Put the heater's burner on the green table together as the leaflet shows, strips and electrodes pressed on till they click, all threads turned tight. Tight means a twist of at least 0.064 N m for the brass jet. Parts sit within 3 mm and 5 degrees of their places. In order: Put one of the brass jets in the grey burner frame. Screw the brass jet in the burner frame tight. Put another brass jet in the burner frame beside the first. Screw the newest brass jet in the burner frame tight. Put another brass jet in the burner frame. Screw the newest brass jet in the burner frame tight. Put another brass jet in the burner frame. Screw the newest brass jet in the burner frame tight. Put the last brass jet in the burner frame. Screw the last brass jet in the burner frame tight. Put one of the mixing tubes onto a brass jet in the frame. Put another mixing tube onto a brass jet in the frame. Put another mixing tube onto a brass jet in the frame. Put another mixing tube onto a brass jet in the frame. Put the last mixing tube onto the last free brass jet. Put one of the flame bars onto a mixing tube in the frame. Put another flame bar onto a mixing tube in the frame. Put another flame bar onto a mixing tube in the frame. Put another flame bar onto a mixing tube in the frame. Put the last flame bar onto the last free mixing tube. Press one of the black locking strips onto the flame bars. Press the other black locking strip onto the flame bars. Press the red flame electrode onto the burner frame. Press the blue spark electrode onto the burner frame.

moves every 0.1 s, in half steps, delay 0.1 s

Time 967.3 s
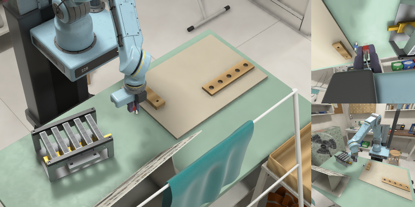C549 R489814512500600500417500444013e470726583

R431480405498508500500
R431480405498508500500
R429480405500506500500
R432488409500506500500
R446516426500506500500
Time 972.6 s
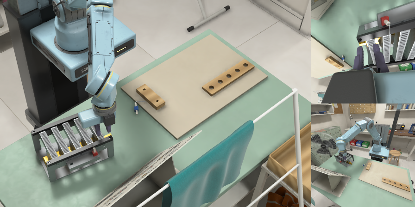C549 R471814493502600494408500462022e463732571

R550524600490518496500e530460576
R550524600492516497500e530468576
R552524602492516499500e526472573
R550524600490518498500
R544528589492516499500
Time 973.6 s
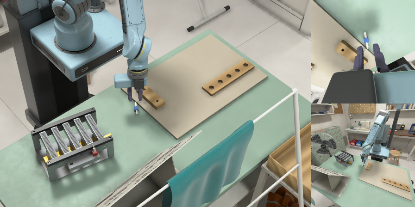C549 R494830536503598479401500487022e477720600

hold
hold
hold
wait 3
R500510498
R501522494
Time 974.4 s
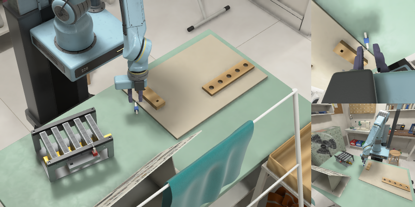C549 R494831537503598480401500487022e477721600

R501536492
R502546490500500498500
R499540492
R499526494
R500512498
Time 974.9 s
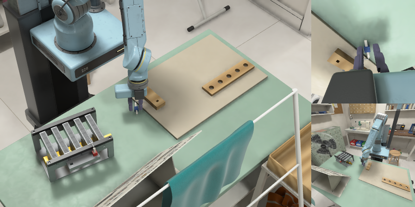C549 R494840535504598480401501487022e480726593

R498504498
R498500500
hold
R500500500500498500478
hold
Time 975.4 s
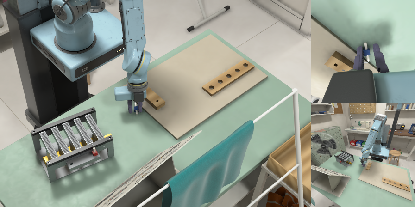C549 R494842534504598480401501487022e480726591

hold
hold
hold
hold
hold
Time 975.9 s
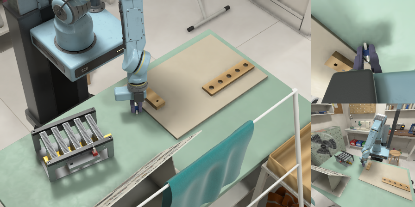C549 R494842534504598480401501486013e479726591

hold
R500488500
R498474500
R500458500506492501500
R502452498513480504500
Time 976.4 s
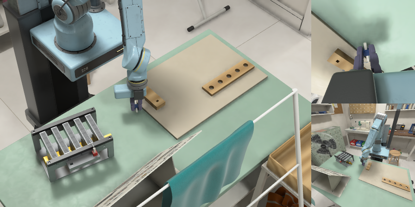C549 R494838534504598480401501486013e479725593

R508464501525460508500
R513482506536442512500
R515490509541434519500
R517490509540430527500
R519492509537430533500e543544473
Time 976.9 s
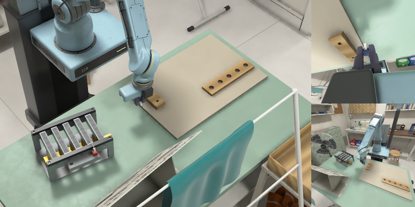C549 R497830535494599509419500442013e475725588

R519492509532430536500e554546483
R518492511526430539500
R516492511521428544500
R518494511516430547500
R518492511510432548500
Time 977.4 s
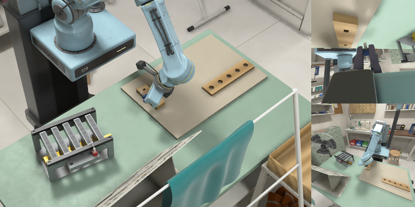C549 R501828538448584515473500404013e489737584

R516492511502430547500
R517492509496428548500
R517492509488428547500
R517494509482430544500
R515502509482438537500
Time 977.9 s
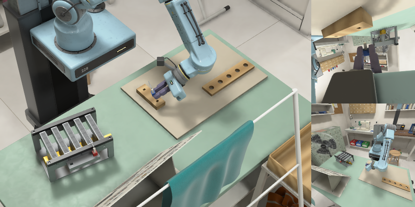C549 R506825540421553468538500407013e504744598

R513516508481450529500
R507526505487468518500
R502526502495488507500
R498516500
hold
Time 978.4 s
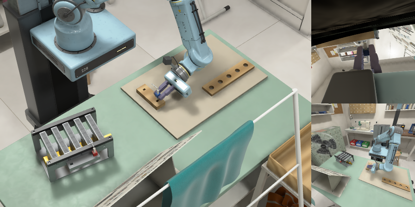C549 R509830541427532439564501423013e513749610

R500502502
hold
hold
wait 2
R500506500500498498500
R500512498503498496500
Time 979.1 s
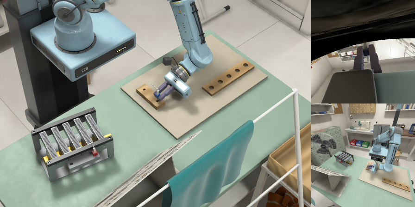C549 R509830541428533439564501423013e513749610

R500514498502500498500
R500514500
hold
hold
hold
R500504500
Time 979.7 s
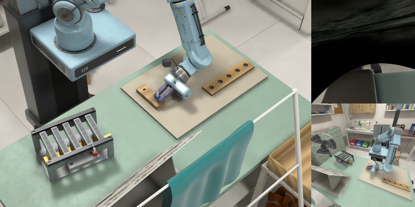C549 R509832541428533439565500424013e514751609

R500498500
R500494500
R500490500
hold
hold
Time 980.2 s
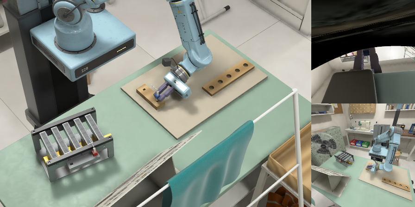C549 R509831541428534439565501424013e513749609

hold
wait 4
R500504500
R500508502
R500512502
R500510500
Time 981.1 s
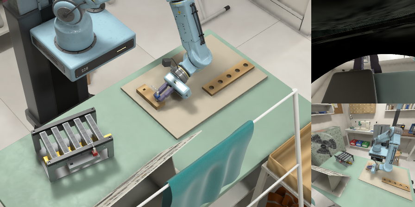C549 R509832541428534439565501424013e513750609

R500506500
hold
hold
hold
R500500500500500500510
R500500500500500500509
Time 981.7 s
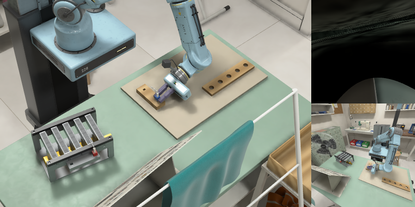C549 R509833541428534439565501424013e514751609

hold
hold
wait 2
R509496508
R517492517500502498500
R530484527505510493500
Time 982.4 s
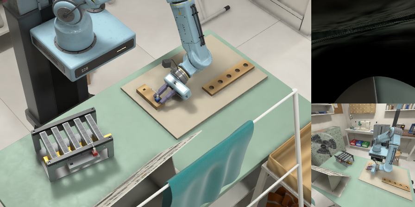C549 R509833542428534439565501424022e514751609

R534478528511522486500
R520480515517542472500
R502488498521558461500
R494490489520564455500
R494490489515566450500
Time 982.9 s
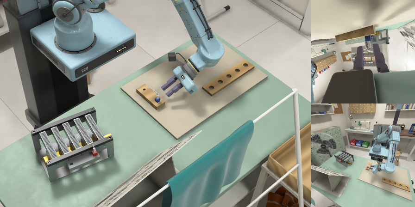C549 R515829547423555466540499408022e509746604

R495488491509566449500
R493488491503566448500
R493490491495566448500
R493490491488566449500
R494490489484566453500
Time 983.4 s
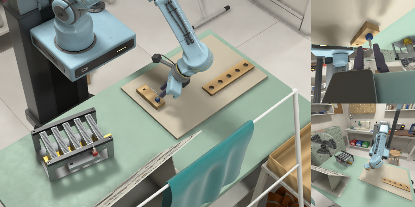C549 R513826544452587509480499402022e493737590

R494488489479566454500
R495490491476558461500
R497490493477548470500
R499494496481534481500
R496496497488520490500
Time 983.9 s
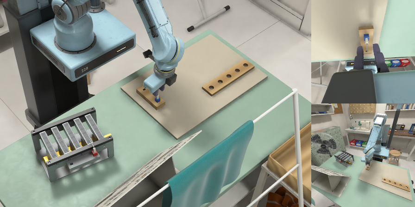C549 R512823542495600505431500428022e478724593

R498498500495508495500
R500500500
R500502500500500500500
hold
R500500500
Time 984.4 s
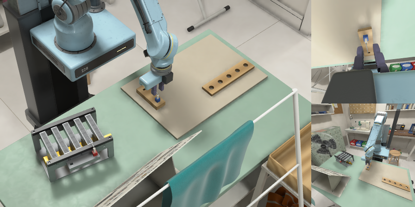C549 R512823542500600500424500435022e476722595

hold
hold
hold
R500510500
R500524500
R502540500
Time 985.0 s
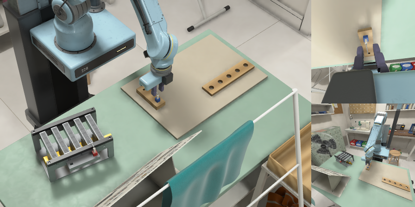C549 R512825542500600500424500435022e477723595

R502550500
R500544500
R498528500
R498512500
R498504498
